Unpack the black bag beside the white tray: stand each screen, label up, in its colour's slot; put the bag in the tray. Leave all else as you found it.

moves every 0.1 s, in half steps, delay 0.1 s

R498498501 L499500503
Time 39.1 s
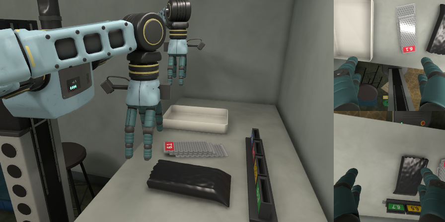C520 R488560363500600500516500599112t519434631i519566631m481566631r481434631e426517321 L510545453500600500484500401112t519566631i519434631m481434631r481566631e482503523

hold
B500501499
B500502499
B500503498
L497498503 B500504498
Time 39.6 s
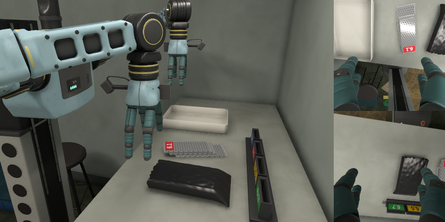C520 R488560364500600500516500599112t519434631i519566631m481566631r481434631e425517321 L510545453500600500484500401112t519566631i519434631m481434631r481566631e483503524

B501505497
B501506497
B501507496
B500508495
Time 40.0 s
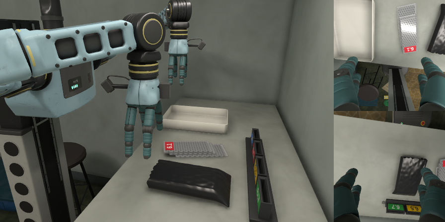C520 R488560365500600500517500598112t519434631i519566631m481566631r481434631e425517323 L510545455500600500483500401112t519566631i519434631m481434631r481566631e484503526

B500509495
R497498503 B501509495
B501509495
B501510494
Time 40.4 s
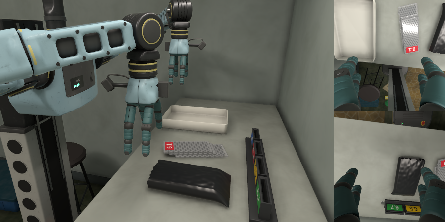C520 R487560368500600500519500598112t519434631i519566631m481566631r481434631e424517327 L511545457500600500481500402112t519566631i519434631m481434631r481566631e486503528

B501511494
B501511494
B500511494
B500511494
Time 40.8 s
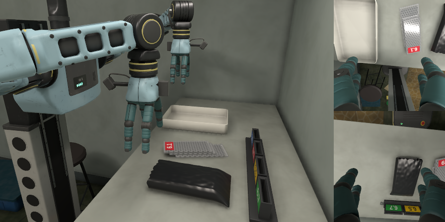C520 R487560371500600500521500598112t519434631i519566631m481566631r481434631e423517331 L513545459500600500479500402112t519566631i519434631m481434631r481566631e489503531

B501510494
B501510494
L500500500 B501510494
B501511494
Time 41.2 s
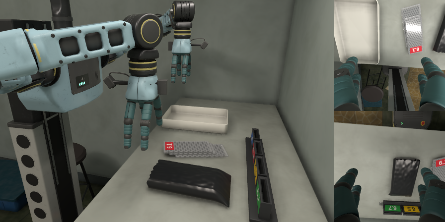C520 R487560373500600500522500597112t519434631i519566631m481566631r481434631e422517335 L514545461500600500478500402112t519566631i519434631m481434631r481566631e491503533

B501510494
B501509495
B500508495
B500508496
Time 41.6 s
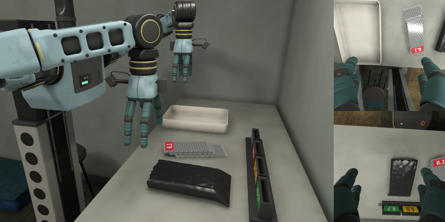C520 R486560376500600500524500597112t519434631i519566631m481566631r481434631e421517338 L515545463500600500476500403112t519566631i519434631m481434631r481566631e494503536

B500507496
B501506497
B501505497
B500505497
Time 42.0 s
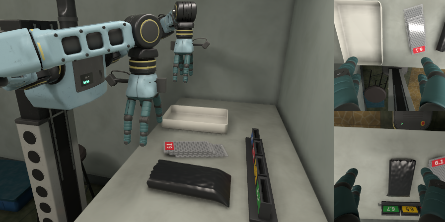C520 R486560378500600500525500597112t519434631i519566631m481566631r481434631e420517341 L516545465500600500475500403112t519566631i519434631m481434631r481566631e495503537

B500504498
hold
B500501499
hold
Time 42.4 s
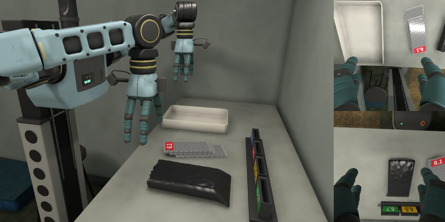C520 R486560378500600500525500597112t519434631i519566631m481566631r481434631e420517342 L516545465500600500475500403112t519566631i519434631m481434631r481566631e496503538

R498500501
hold
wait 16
B500500503
B500500515
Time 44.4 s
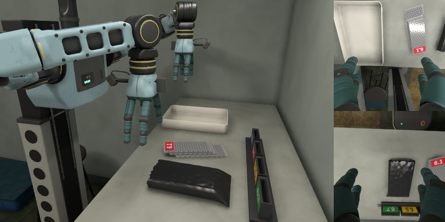C520 R486560378500600500525500597112t519434631i519566631m481566631r481434631e420517342 L516545465500600500475500403112t519566631i519434631m481434631r481566631e496503538

B500500533
B500500549
B500500560
B500500565
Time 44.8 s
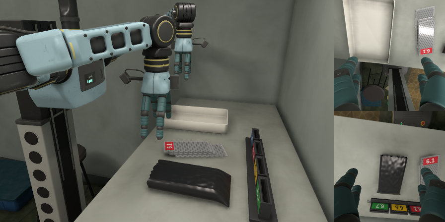C520 R497560390500600500512500599112t519434631i519566631m481566631r481434631e437517345 L516545480500600500488500401112t519566631i519434631m481434631r481566631e486503550

B500500565
B500500560
B500500549
B500500533
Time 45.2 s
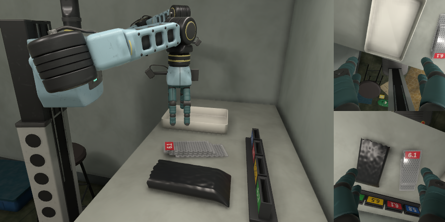C520 R510560408500600500495500600112t519434631i519566631m481566631r481434631e458517353 L512545500500600500506500400112t519566631i519434631m481434631r481566631e470503563

B500500515
hold
hold
hold
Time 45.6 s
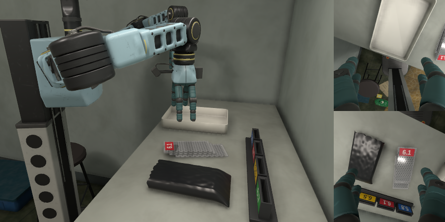C520 R511560411500600500492500600112t519434631i519566631m481566631r481434631e461517355 L511545503500600500508500400112t519566631i519434631m481434631r481566631e468503565

hold
hold
hold
R494502506504500502500
R487504519510500505500
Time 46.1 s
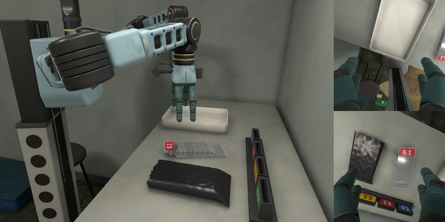C520 R511560411500600500492500600112t519434631i519566631m481566631r481434631e461517354 L511545503500600500508500400112t519566631i519434631m481434631r481566631e468503565

R480508533521500511500
R471510552533500518500
R462510567544502523500
R456504583556506528500e494512494
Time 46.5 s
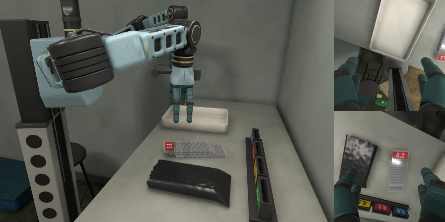C520 R508561417493599513492487599112t519434631i519566631m481566631r481434631e461519354 L511545503500600500508500400112t519566631i519434631m481434631r481566631e468503565

R450494596564512534500e491514493
R451476606575518541500e489518491
R459456611583528546500e487518491
R475432610592538554500e485522489
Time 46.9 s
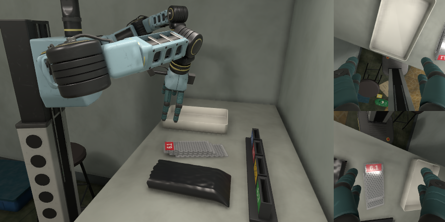C520 R500560434477585548505452587112t519434631i519566631m481566631r481434631e459521353 L511545503500600500508500400112t519566631i519434631m481434631r481566631e468503565

R499412602594550560500e483526487
R530396584597564568500e481530487
R566394558593576576500e477526488
R606404523588588584500e473528484
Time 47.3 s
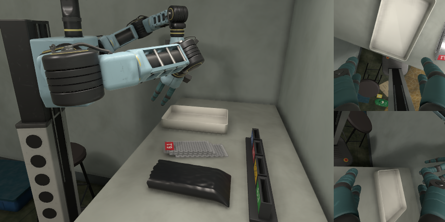C520 R500545451476539589547424546112t519434631i519566631m481566631r481434631e456525351 L511545503500600500508500400112t519566631i519434631m481434631r481566631e468502565

R641428486581598595500e471528486
R663466451571604597500e471526484
R668510428554608589500e471520486
R645554426523608569500e475514488
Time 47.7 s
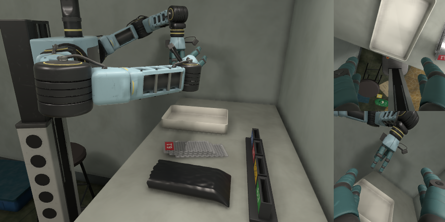C520 R528533448529492595587462470112t519434631i519566631m481566631r481434631e452529349 L511545503500600500508500400112t519566631i519434631m481434631r481566631e468503565

R600592441481594545500e485508493
R548620467438568528500e494502498
R503634488405534515500e510498503
R476634500382500504500e525496510
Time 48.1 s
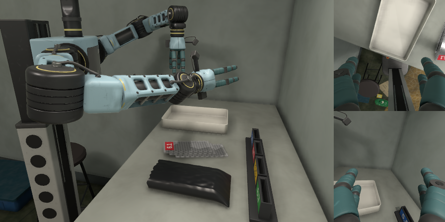C520 R542550440567519572573467441112t519434631i519566631m481566631r481434631e450530348 L511545503500600500508500400112t519566631i519434631m481434631r481566631e468502565

R464624502373472497500e539496517
R458608499371450491500e548494523
R452592495377434490500e552494527
R443578490383422494500e552494527
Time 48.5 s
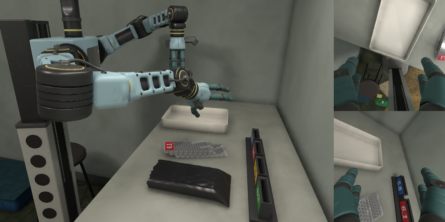C520 R536571439555563554578437493112t519434631i519566631m481566631r481434631e456529351 L511545503500600500508500400112t519566631i519434631m481434631r481566631e468503565

R437564484394414499500e550496529
R433550481406408506500e548498531
R432536479417408512500
R434524476429408515500
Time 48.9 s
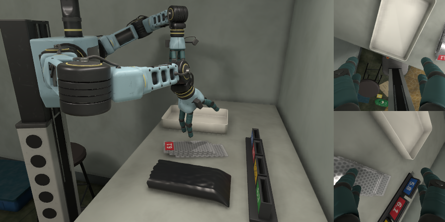C520 R526580437535587536566450556112t519434631i519566631m481566631r481434631e464529355 L511545503500600500508500400112t519566631i519434631m481434631r481566631e468503565

R436514476439412516500
R440508476449418520500
R446502478457428519500e530502524
R456498479465438518500
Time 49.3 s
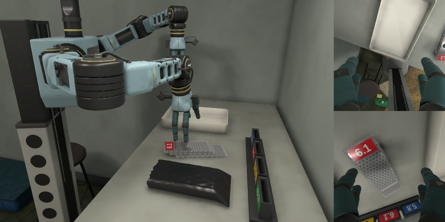C520 R515583432513598515531481593112t519434631i519566631m481566631r481434631e468527359 L511545503500600500508500400112t519566631i519434631m481434631r481566631e468503565

R465494482473448516500
R473494486479460513500
R481494491487472509500
R488496495492484507500
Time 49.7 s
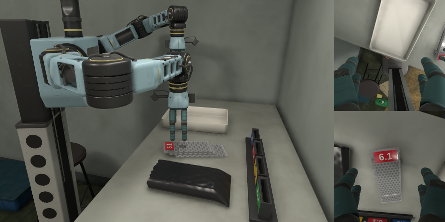C520 R509583429502600502503498600112t519434631i519566631m481566631r481434631e471527361 L511545503500600500508500400112t519566631i519434631m481434631r481566631e468503565

hold
hold
hold
hold
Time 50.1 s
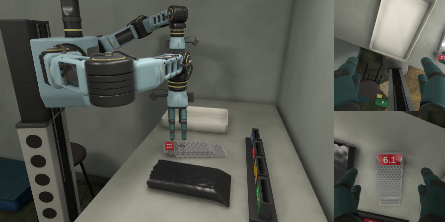C520 R508582428500600500498500600112t519434631i519566631m481566631r481434631e471527361 L511545503500600500508500400112t519566631i519434631m481434631r481566631e468503565

hold
hold
hold
R496498502
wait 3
R502514500t500506500i500494500m500494500r500506500
R506532500t500507501i500495501m500495501r500505501
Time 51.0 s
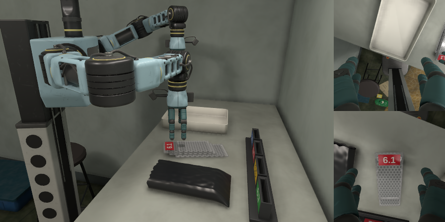C520 R508582428500600500499500600112t519434631i519566631m481566631r481434631e471527361 L511545503500600500508500400112t519566631i519434631m481434631r481566631e468503565

R510554499t500505501i500492502m500492502r500508502
R512566501t500504500i500496500m500496500r500504500
R510566501t500503499
R506556502i500499499m500499499
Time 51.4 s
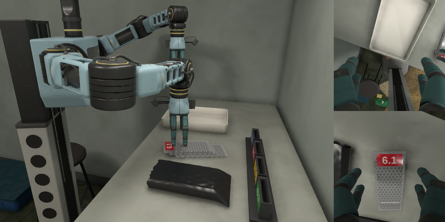C520 R510591428499600500499500600100t519442632i519558632m481558632r481442632e472531362 L511545503500600500508500400112t519566631i519434631m481434631r481566631e468503565

R502542500t500503499i500498499m500498499r500502499
R498530500t500502500i500497499m500497499r500503499
R498516500t500503501i500497501m500497501r500503501
R498506500500500498500t500507501i500491501m500491501r500509501
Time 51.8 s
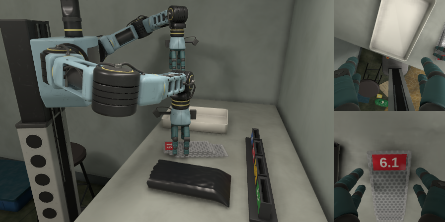C520 R511598428499600500498500600094t519445631i519556631m481556631r481444631e473533363 L511545503500600500508500400112t519566631i519434631m481434631r481566631e468503565

Rt500500499i500499500m500499500r500501500
Rt500498499r500499499
hold
hold
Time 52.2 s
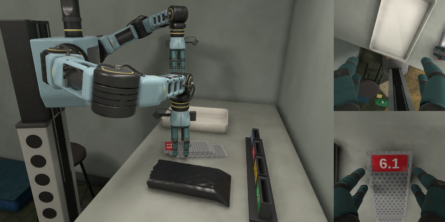C520 R511599428500600500498500600091t519446631i519553632m481553632r481446631e473533363 L511545503500600500508500400112t519566631i519434631m481434631r481566631e468503565

Rt500513501i500489500m500489500r500511500
hold
Rt500512500i500489500m500489500r500511500
Rt500498500i500502500m500503500r500504500
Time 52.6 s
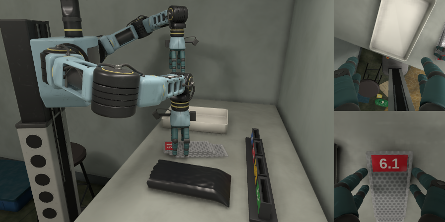C520 R511599428500600500498500600076t519455632i519547631m481547632r481454631e473533363 L511545503500600500508500400112t519566631i519434631m481434631r481566631e468503565

Rt500502500i500496500m500496500
Rt500505500i500490500m500490500r500507500
hold
Ri500491500m500491500
Rm500492500
Ri500492500
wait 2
R498496500
R498492500
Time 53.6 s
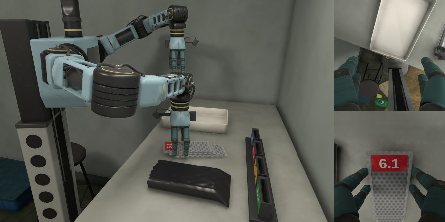C520 R511599428500600500498500600076t519455631i519547631m481546631r481454631e473533363 L511545503500600500508500400112t519566631i519434631m481434631r481566631e468503565

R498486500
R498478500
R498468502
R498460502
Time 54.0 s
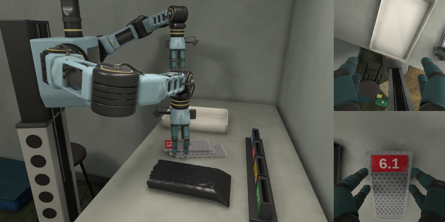C520 R511596428500600500498500600076t519455631i519547631m481546631r481454631e472532362 L511545503500600500508500400112t519566631i519434631m481434631r481566631e468503565

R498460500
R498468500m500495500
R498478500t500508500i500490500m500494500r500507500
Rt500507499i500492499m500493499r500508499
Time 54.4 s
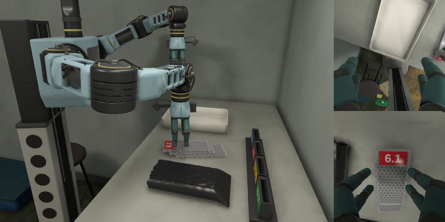C520 R511590428500600500498500600063t519460631i519539631m481539631r481462631e472531362 L511545503500600500508500400112t519566631i519434631m481434631r481566631e468503565

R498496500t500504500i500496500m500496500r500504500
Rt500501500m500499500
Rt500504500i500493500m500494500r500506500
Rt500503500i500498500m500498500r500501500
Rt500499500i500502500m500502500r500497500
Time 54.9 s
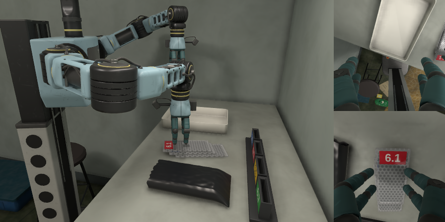C520 R511590428500600500498500600050t519466631i519532631m481533631r481468631e472531362 L511545503500600500508500400112t519566631i519434631m481434631r481566631e468503565

Rt500489501i500513501m500512501r500487501
Rt500481500i500520500m500520500r500480500
Rt500482500i500519500m500518500r500482500
Rt500489499i500512499r500488499
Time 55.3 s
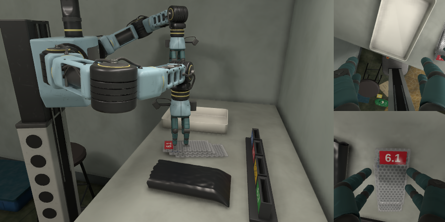C520 R511590428500600500498500600077t519453632i519546632m481546632r481454632e472531362 L511545503500600500508500400112t519566631i519434631m481434631r481566631e468503565

hold
hold
hold
R496508504500502500500
R497520508500504500500
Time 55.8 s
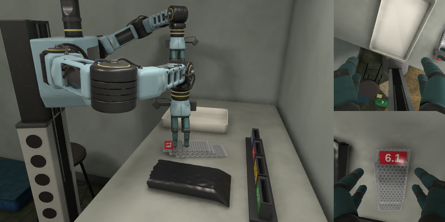C520 R511590428500600500499500600093t519445631i519554631m481554631r481446631e472531362 L511545503500600500508500400112t519566631i519434631m481434631r481566631e468503565

R497534510500506500500
R497540510
R496538506
R496530504
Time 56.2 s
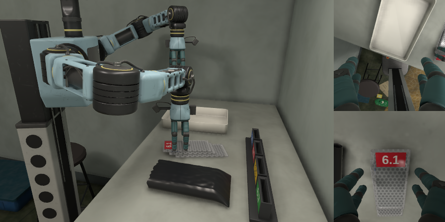C520 R510596430500600500501500600093t519445631i519554631m481554631r481446631e473533363 L511545503500600500508500400112t519566631i519434631m481434631r481566631e468503565

R496520500
hold
hold
hold
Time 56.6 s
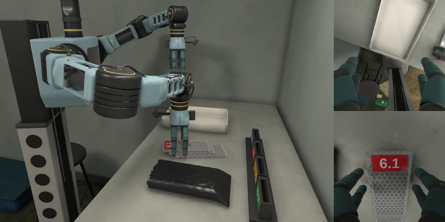C520 R510599430500600500501500600093t519445631i519554631m481554631r481446631e473534363 L511545503500600500508500400112t519566631i519434631m481434631r481566631e468503565

Rt500503500i500497500m500499500r500503500
Rt500512500i500488500m500489500r500512500
Rt500512500i500488500r500512500
Rt500512500i500488500m500489500r500512500
Rt500501500i500498500m500500499r500501500
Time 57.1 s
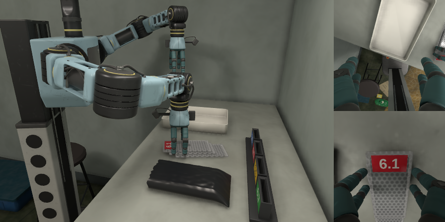C520 R510599430500600500501500600077t519454631i519547631m481548631r481454631e473534363 L511545503500600500508500400112t519566631i519434631m481434631r481566631e468503565

Rt500504500i500492500m500495500r500506500
Rt500506500i500489500m500491500r500509500
Rm500491501
hold
Ri500490501
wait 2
R498496502
R498492502
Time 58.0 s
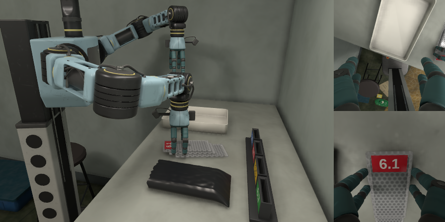C520 R510599430500600500501500600076t519455631i519546631m481547631r481455631e473534363 L511545503500600500508500400112t519566631i519434631m481434631r481566631e468503565

R498484502
R498478500
R498468500
R498460500
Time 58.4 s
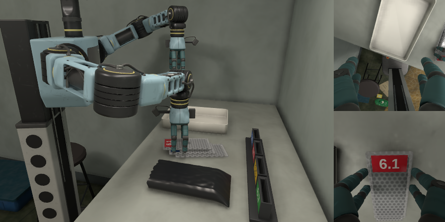C520 R510596430500600500501500600076t519455631i519546631m481547631r481455631e473533363 L511545503500600500508500400112t519566631i519434631m481434631r481566631e468503565

R498460500
R498468500
R498480500
hold
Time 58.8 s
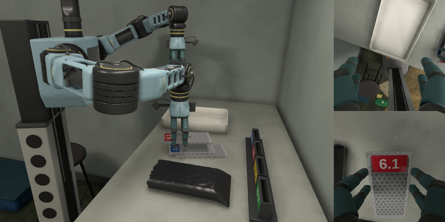C520 R510590430500600500501500600076t519455631i519546631m481547631r481455631e473531363 L511545503500600500508500400112t519566631i519434631m481434631r481566631e468503565

hold
hold
R500494500498496498500 L497500510
R502490500498490494500 L496500524
R504480500495476488500 L493500549
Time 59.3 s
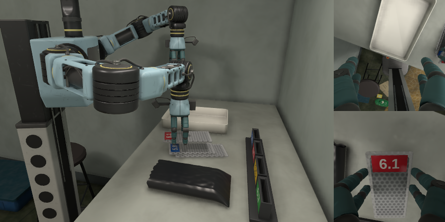C520 R510590430501600499499501600076t519455631i519546631m481547631r481455631e473531363 L511545504500600500508500400112t519566631i519434631m481434631r481566631e467503566

R508474499493464482500 L491498571
R512466497488454477500 L490498593
R518464497484448473500e500476502 L487498609
R522464495480444471500e500478500 L488500617
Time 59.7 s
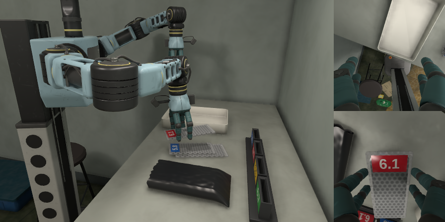C520 R513585429513599496476507597076t519455631i519546631m481547631r481455631e473529362 L510545518500600500508500400112t519566631i519434631m481434631r481566631e461506575

R528466492478442471500e500478502 L488500619
R529470490474442474500e500486500 L488500619
R531470490472442474500 L488498615
R531472490470444476500 L487498609
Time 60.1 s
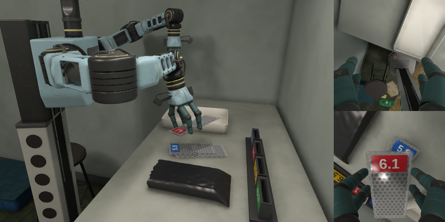C520 R519579427533594489445528579076t519455631i519546631m481547631r481455631e472526362 L508545540500600499508499400112t519566631i519434631m481434631r481566631e451510585

R533474490468446476500 L489498597
R533476488464446476500 L491500575
R535476488462448477500 L493500551
R535476488460450477500 L496500526
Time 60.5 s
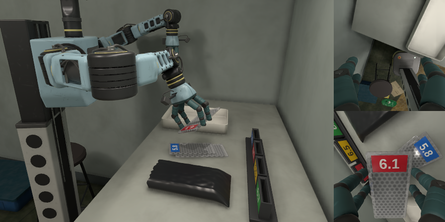C520 R525575425549586484430550551076t519455631i519547631m481547631r481455631e472524362 L507545552500600499508499400112t519566631i519434631m481434631r481566631e445513589

R535478488458450479500 L497498512
R535478488456452479500
R535480488455454481500 L498498500
R537480487453456481500
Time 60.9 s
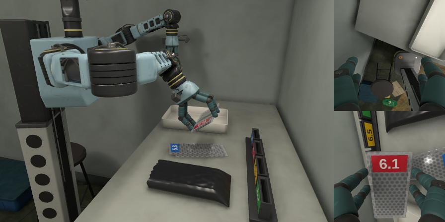C520 R531572424562576480427565521076t519455631i519547631m481547631r481455631e472523363 L507545553500600500508500400112t519566631i519434631m481434631r481566631e444513590

R537480487451458481500e505484508
R537480487449460481500
R537482489447462482500
R537482487445464482500
